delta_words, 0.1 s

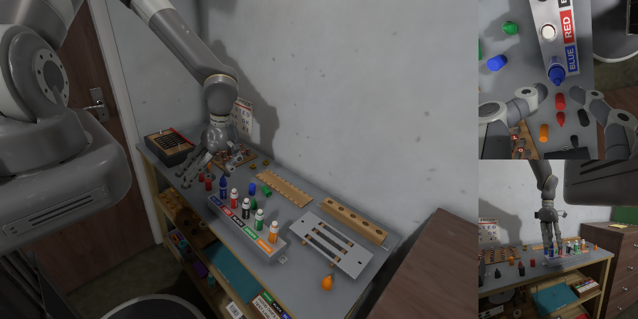R -54 455 605, -4 100 -2, -89 -4 -46, 28, tips 0 -26 176, 30 122 159, 0 25 178, -30 123 158. Base. Camera 584, 1 55 83, 100 -2 0

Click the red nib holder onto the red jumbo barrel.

R left 25 down 10 away 37 cw 8 open 1t500499500i500502498m500500500r500501500 B500500500
